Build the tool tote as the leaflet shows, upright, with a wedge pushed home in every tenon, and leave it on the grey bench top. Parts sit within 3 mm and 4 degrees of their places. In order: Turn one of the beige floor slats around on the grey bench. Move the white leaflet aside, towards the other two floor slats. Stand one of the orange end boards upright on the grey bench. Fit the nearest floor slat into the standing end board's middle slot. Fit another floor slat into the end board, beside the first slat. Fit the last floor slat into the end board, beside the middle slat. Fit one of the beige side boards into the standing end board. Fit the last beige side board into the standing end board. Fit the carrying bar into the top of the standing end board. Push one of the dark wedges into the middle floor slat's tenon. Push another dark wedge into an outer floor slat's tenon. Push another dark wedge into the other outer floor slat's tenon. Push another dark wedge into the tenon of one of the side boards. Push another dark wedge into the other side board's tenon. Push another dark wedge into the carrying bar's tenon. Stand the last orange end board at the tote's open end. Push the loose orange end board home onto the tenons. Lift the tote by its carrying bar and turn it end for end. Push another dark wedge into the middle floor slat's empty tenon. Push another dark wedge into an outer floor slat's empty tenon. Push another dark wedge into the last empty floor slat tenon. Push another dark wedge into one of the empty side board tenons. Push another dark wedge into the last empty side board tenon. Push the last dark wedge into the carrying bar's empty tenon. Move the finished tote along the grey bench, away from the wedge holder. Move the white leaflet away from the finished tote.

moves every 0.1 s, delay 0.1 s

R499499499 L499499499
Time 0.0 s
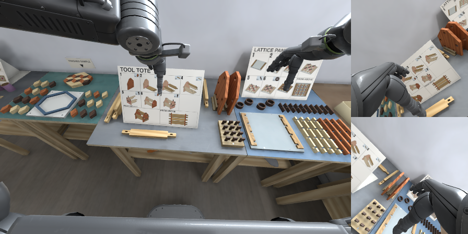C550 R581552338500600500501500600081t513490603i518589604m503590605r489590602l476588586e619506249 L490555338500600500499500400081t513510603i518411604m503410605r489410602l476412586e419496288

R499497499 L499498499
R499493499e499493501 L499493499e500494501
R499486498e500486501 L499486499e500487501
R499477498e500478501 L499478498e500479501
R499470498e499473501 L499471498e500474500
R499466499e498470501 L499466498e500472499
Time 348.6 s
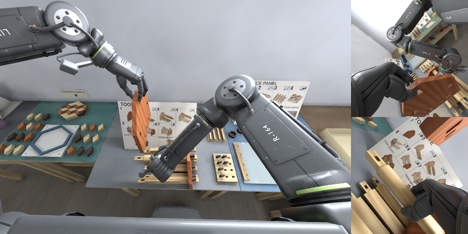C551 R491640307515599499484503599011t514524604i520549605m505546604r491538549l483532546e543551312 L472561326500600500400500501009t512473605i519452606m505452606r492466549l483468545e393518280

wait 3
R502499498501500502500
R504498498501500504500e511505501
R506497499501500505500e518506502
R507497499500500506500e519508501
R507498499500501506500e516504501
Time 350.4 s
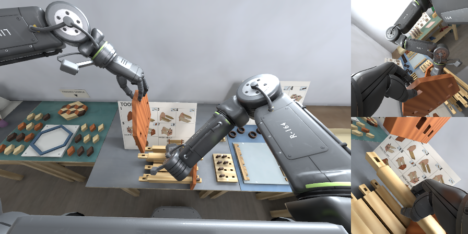C551 R497636307499600498484501599011t514523604i520549605m505545603r491538548l482532545e557551313 L472561326500600500400500501009t512473605i519452606m505452606r492466549l483468545e393518280

R505500498
hold
hold
hold
L493498491
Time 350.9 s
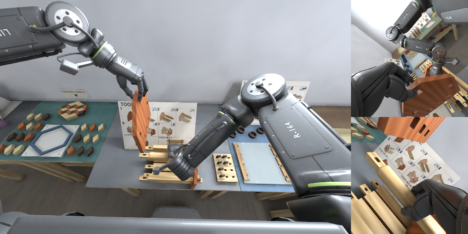C551 R498636307497600498483501599011t514523604i520549605m505545603r491538548l482532545e560551313 L472561326500600500400500501009t512473605i519452606m505452606r492466549l483468545e393518280

L483498483
L469498472500500499500
R502501498 L459500464500500498500
L454507460
L457518461499501498500
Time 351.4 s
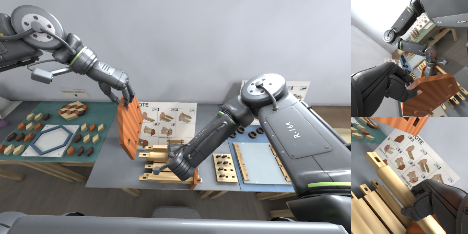C551 R498636307497600498483501599011t514523604i520549605m505545603r491538548l482532545e560551313 L462561317502600500400502501009t512473605i519452606m505452606r492466549l483468545e386522271

L468535470
L480551481499501499500
L491562490499501499500
L497566494499501499500
L500567496499500499500
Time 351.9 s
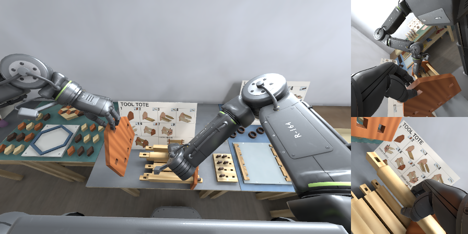C550 R498636307497600498483501599011t514523604i520549605m505545603r491538548l482532545e561551313 L451582309505600499400505502009t512473605i519452606m505452606r492466549l483468545e377539257

L500568497499500498500
L501568497500500498500
L501567498
L503565498501500499500
Re502503499 L505560498500500499500e506518519
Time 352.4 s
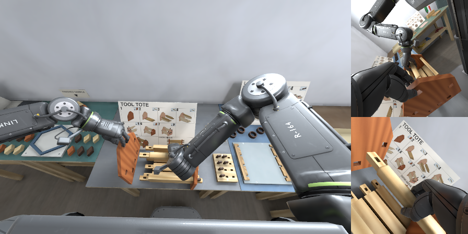C550 R498636307497600498483501599011t514523604i520549605m505545603r491538548l482532545e561551313 L451607308507600498400507502009t512473605i519452606m505452606r492466549l483468545e377543259

L509551498
L512539498
L511524498
L507511498501500500500
L504503498
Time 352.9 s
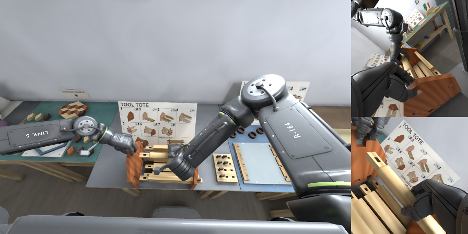C551 R498636307497600498483501599011t514523604i520549605m505545603r491538548l482532545e561551313 L454625308508600497400508502009t512473605i519452606m505452606r492466549l483468545e379549267

hold
hold
L502498499
hold
hold
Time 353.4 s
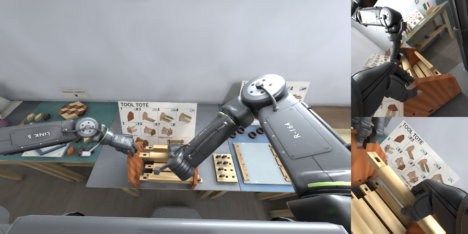C550 R498636307497600498483501599011t514523604i520549605m505545603r491538548l482532545e561551313 L454626308508600498400508502009t512473605i519452606m505452606r492466549l483468545e380550267

hold
hold
L502498499
hold
hold
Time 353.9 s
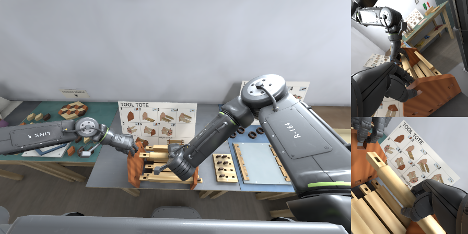C550 R498636307497600498483501599011t514523604i520549605m505545603r491538548l482532545e561551313 L454626308508600498400508502009t512473605i519452606m505452606r492466549l483468545e380550267

L505499500500500499500
L508500500499500498500
L510500499
L510500499
L509499499
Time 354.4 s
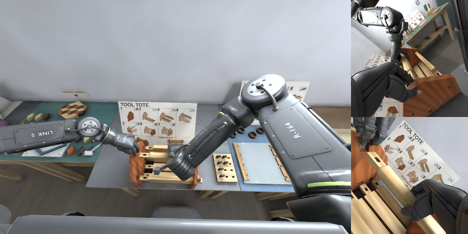C550 R498636307497600498483501599011t514523604i520549605m505545603r491538548l482532545e561551313 L456626308510599497401510502009t512473605i519452606m505452606r492466549l483468545e380550269

L508499499
L507499498
L507499498
L507498498
L507498498
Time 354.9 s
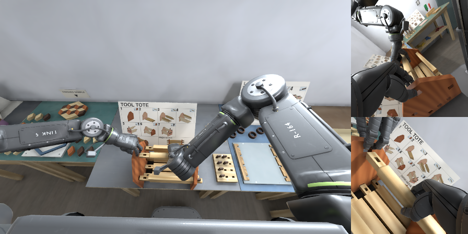C550 R498636307497600498483501599011t514523604i520549605m505545603r491538548l482532545e561551313 L458627308510599497401510502009t512473605i519452606m505452606r492466549l483468545e381550271

L507498499
L506499499
L505499499
hold
R501502498501501501500 L502499498
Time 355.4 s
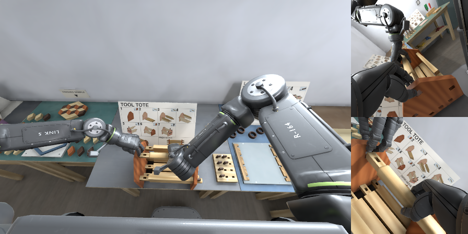C551 R498636307497600498483501599011t514523604i520549605m505545603r491538548l482532545e561551313 L460627308510599497401510502009t512473605i519452606m505452606r492466549l483468545e382550272

R501503499 L502500498
R500503499501501500500
L502501499
R501503498500501500500 L502500499
hold
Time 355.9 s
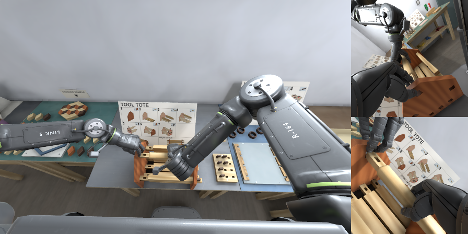C550 R498637307499600499484501599011t514523604i520549605m505545603r491538548l482532545e560552313 L460627308510599497401510502009t512473605i519452606m505452606r492466549l483468545e382550273

hold
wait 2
L501500498t501489496i499506498m500505497
Lt501500500i500501500m500501500
Lt500501500i500499500m500499500
Lt500501500i500498500m500498500
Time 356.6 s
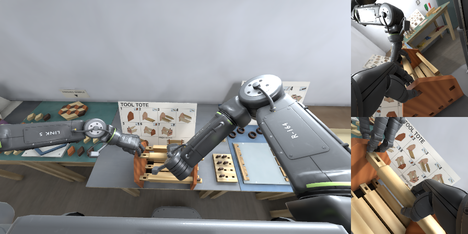C550 R498637307500600498484502599011t514523604i520549605m505545603r491538548l482532545e559552313 L460627308510599497401510502011t512474605i520451607m505451606r492466549l483468545e382551273

Lt500501500i500498500m500498500
Lt500502500i499497500m500497500
L502499499t500508500i499490499m500492500r500500502l500500501
Lt500511500i500487499m500489500r500499504l500500503
Lt500508500i501490499m500491499l500500502
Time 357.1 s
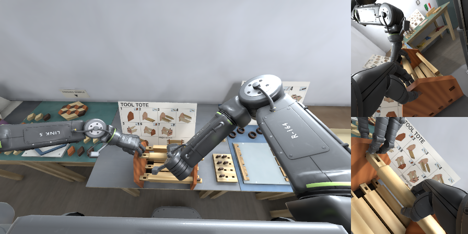C550 R498637307500600498484502599011t514523604i520549605m505545603r491538548l482532545e559552313 L460628308510599497401510502027t512482605i519442606m505442606r492466550l483468546e382551273

Lt500503499r500501503
Li501499500r500501503l500500501
Lt500499500r499500502
Lr499500501l500500501
Lr500500501l500500501
Lr500500501l500500501
Ll500500501
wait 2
L502492499
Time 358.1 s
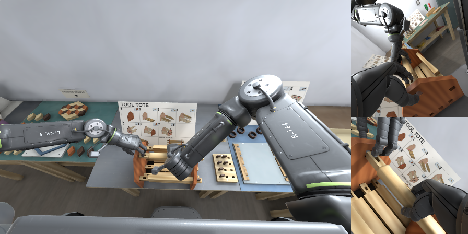C550 R498637307500600498484502599011t514523604i520549605m505545603r491538548l482532545e559552313 L460627308510599497401510502034t512484605i520437606m505438605r492467555l482468549e382551273

L502485499
L502479498
L501478498
L501483499
hold
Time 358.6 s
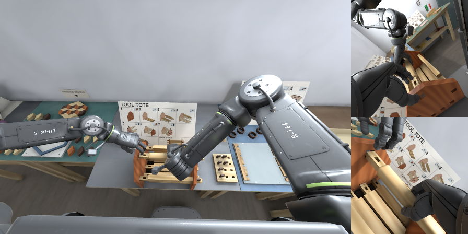C550 R498637307500600498484502599011t514523604i520549605m505545603r491538548l482532545e559552313 L460622308510599497401510502034t512484605i520437606m505438605r492467555l482468549e381549271

hold
L502499499500501500500
hold
hold
hold
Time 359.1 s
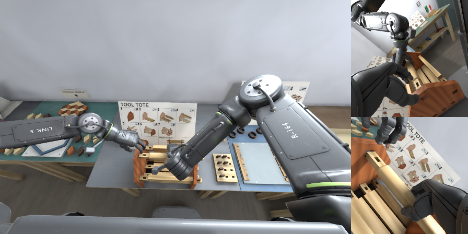C550 R498637307500600498484502599011t514523604i520549605m505545603r491538548l482532545e559552313 L460620308510599497401510503034t512484605i520437606m505438605r492467555l482468549e381548270

L502499499500499500500
L505496500500498498500
L510492503499495494500
L516486507497490489500
L522480513495485485500
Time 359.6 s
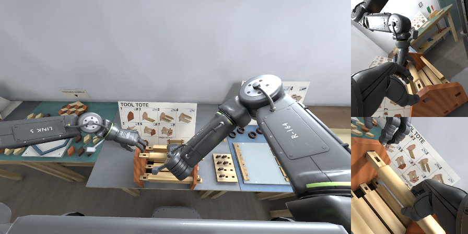C550 R498637307500600498484502599011t514523604i520549605m505545603r491538548l482532545e559552313 L462619309514599497401514500034t512484605i520437606m505438605r492467555l482468549e381548270

L527474520493480480500
L529467528492475476500
L527461537490469473500
L522456546487463470500
L513454554483458469500
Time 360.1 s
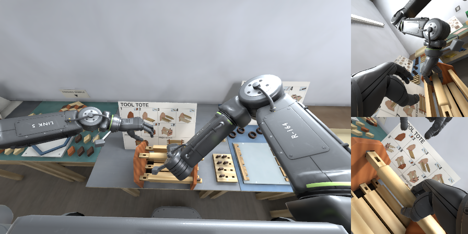C550 R498637307500600498484502599011t514523604i520549605m505545603r491538548l482532545e559552313 L474605322548588496418543461034t512484605i520437606m505438605r492467555l482468549e381551271

L502456561480454468500
L489462565476450468500
L475472565471448469500
L464484561465447471500e500515496
L455497552460448473500e499515494
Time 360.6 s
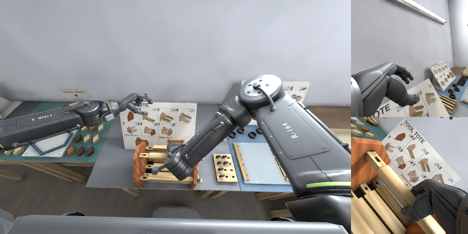C550 R498637307500600498484502599011t514523604i520549605m505545603r491538548l482532545e559552313 L470589348578561514485541410034t512484605i520437606m505438605r492467555l482468549e381556270

L452512539454452475500e500517494
L453524523449457476500e499516492
L458531506446462477500e500516492
L467534490445469478500e499515491
L478531475444476478500e499513491
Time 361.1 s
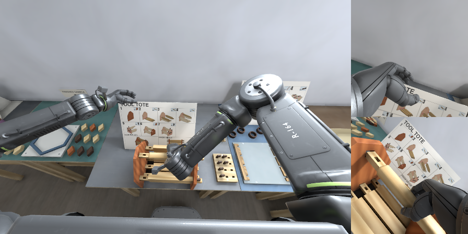C551 R498637307500600498484502599011t514523604i520549605m505545603r491538548l482532545e559551313 L453596359584548526541478411034t512484605i520437606m505438605r492467555l482468549e381560267

L489525465446483477500e499512491
L498515457448489477500e499510491
L505505454453495477500e500509493
L509496454458500477500e500509493
L510488457463503478500e500508494
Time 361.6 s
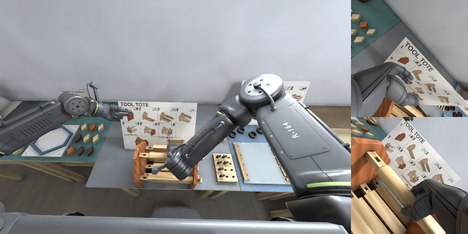C550 R498636307500600498484502599011t514523604i520549605m505545603r491538548l482532545e559551313 L449603345593535514537416460034t512484605i520437606m505438605r492467555l482468549e380565263

L510483462469505479500e500507494
L508480467475505482500e500506495
L507481473481505485500
L505484480486505488500
L503489487
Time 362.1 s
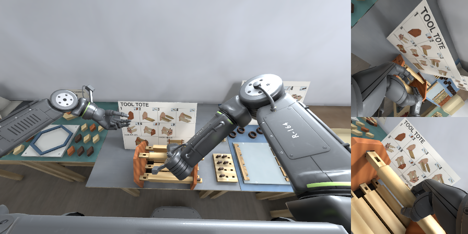C550 R498636307500600498484502599011t514523604i520549605m505545603r491538548l482532545e559551313 L453596331599512500512401495034t512484605i520437606m505438605r492467555l482468549e380567260

hold
hold
L502499498499501499500
hold
hold
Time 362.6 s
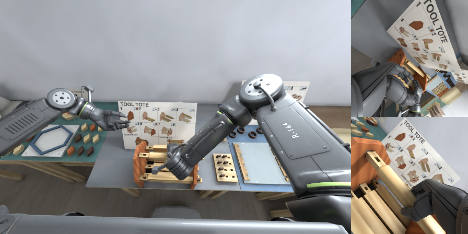C550 R498636307500600498484502599011t514523604i520549605m505545603r491538548l482532545e559551313 L453594329600506497506400500034t512484605i520437606m505438605r492467555l482468549e380567260

L501501498
L500509494t500506500i500495500m500494500
L498521490t500512500i500489500m500488500
L496537485t500516500i500484500m500484500
L495549481t500518500i500482500m500482500
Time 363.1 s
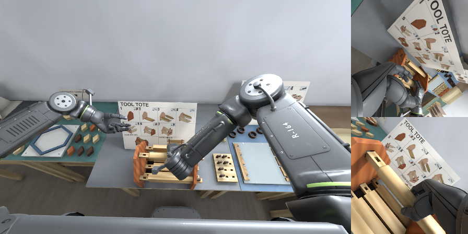C550 R498636307500600498484502599011t514523604i520549605m505545603r491538548l482532545e559551313 L452598327600506497506400500049t512491605i520430606m505429605r492467555l482468549e379567259

L493557478t500516498i500484498m500484500
L493561476m500489500
L492563475
L492563475
L493563475
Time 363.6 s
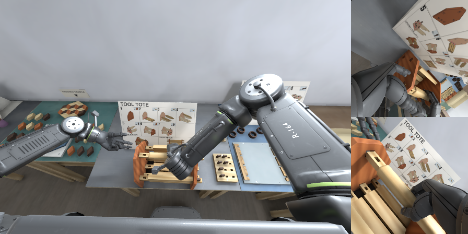C550 R498636307500600498484502599011t514523604i520549605m505545603r491538548l482532545e559551313 L449625318600505497505400500081t512510603i520414605m505410605r492467555l482468549e379572253

L494563476
L498562476
L503558478
L513544483
L520529490
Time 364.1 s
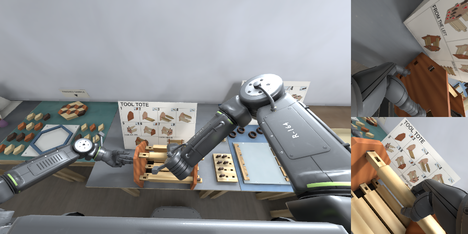C550 R498636307500600498484502599011t514523604i520549605m505545603r491538548l482532545e559551313 L448649309600505497505400500081t512510603i520414605m505410605r492467555l482468549e384582250

L521515494
L517506497
L513501498
L510499499
L510499499
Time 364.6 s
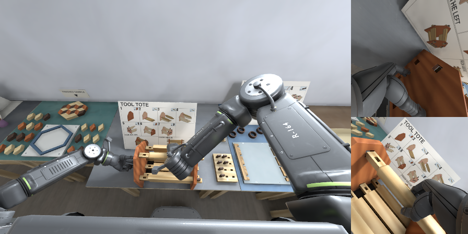C550 R498636307500600498484502599011t514523604i520549605m505545603r491538548l482532545e559551313 L454653308600506497506400500081t512510603i520414605m505410605r492467555l482468549e386586250

L510499499
L510499499i500497499
L510499499
L511499498t501500500
L512499498
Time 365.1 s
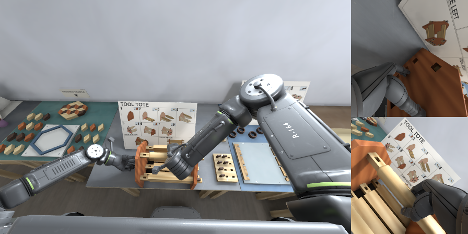C550 R498636307500600498484502599011t514523604i520549605m505545603r491538548l482532545e560551313 L457653308600506497506400500081t512511603i520413605m505410605r492467555l482468549e386586251

L511499498
hold
L505499499t501499500
R501502498501500502500 Lt501498500
Lt501497501
Lt501496502
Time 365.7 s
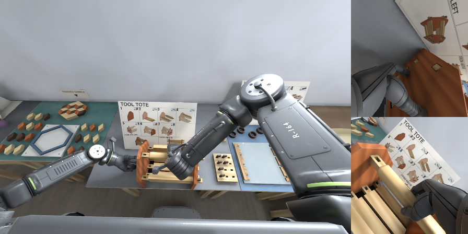C550 R498636307499600498484502599011t514523604i520549605m505545603r491538548l482532545e560551313 L459653308600505497505400500081t513511602i520412605m505410605r492467555l482468549e387587251

Lt501494502
hold
Lt501494501
hold
Lt501495501
Lt501497500
Lt501498500
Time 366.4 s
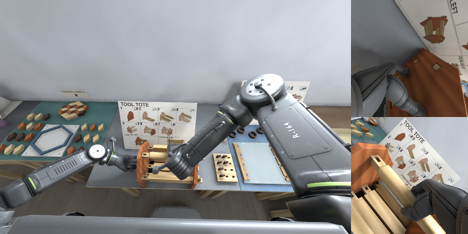C550 R498636308499600498484502599011t514523604i520549605m505545603r491538548l482532545e560551313 L459652308600505497505400500081t513508603i520412605m505410605r492467555l482468549e387587251

hold
hold
hold
hold
hold
hold
hold
hold
hold
hold
Lt500497500
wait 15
R502501498501500503500
R503500498
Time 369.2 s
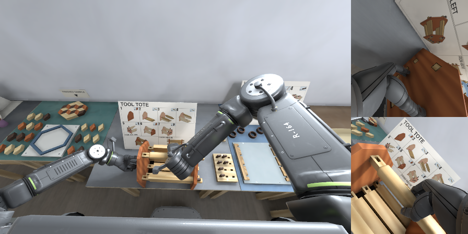C550 R498636308499600498484502599011t514523604i520549605m505545603r491538548l482532545e560551313 L459652308600505497505400500081t513509602i520412605m505410605r492467555l482468549e387587251

R505499498501501504500 L506499499
R506499498501501505500 L509499498501500502500
Re504500499 L511498498
L512498498500500502500
L511498498500500502500
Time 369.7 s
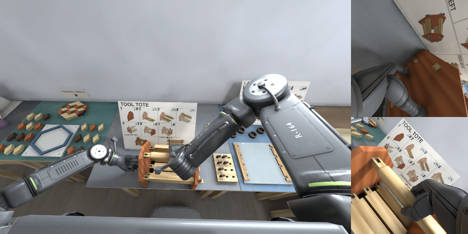C551 R499636307497600498484502599012t514523604i520550605m505545603r491538548l482532545e562551313 L461652308600506497506400500081t514508603i520412605m505410605r492467555l482468549e387588251

L510498498
L511498498
L512497499
L512497499500500502500
L511497499
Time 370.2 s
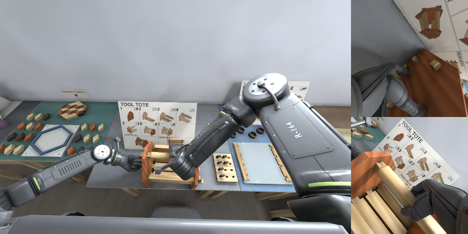C550 R499636307497600498484502599012t514523604i520550605m505545603r491538548l482532545e561551313 L465652308600508497508400500081t513506603i520412605m505410605r492467555l482468549e388588252

L511498498t499500500
L511498498
L511498498501501501500
L512498498
L512498498
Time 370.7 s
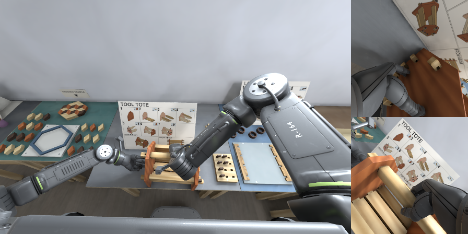C550 R500636307496600498484502599011t514523604i520549605m505545603r491538548l482532545e562551313 L468651308600508497508400500081t513506603i520412605m505410605r492467555l482468549e388589253

L508498499500500502500
L500498499
L491498499
L483498499
L478498500t500502500
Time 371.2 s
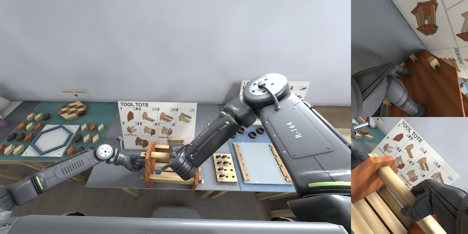C550 R499636307496600498484502599012t514523604i520550605m505545603r491538548l482532545e561551313 L467651308600509496509400500081t513505603i520412605m505410605r492467555l482468549e388589253

L482498500t500504501
Lt500504500
L497499499t500503500
hold
hold
hold
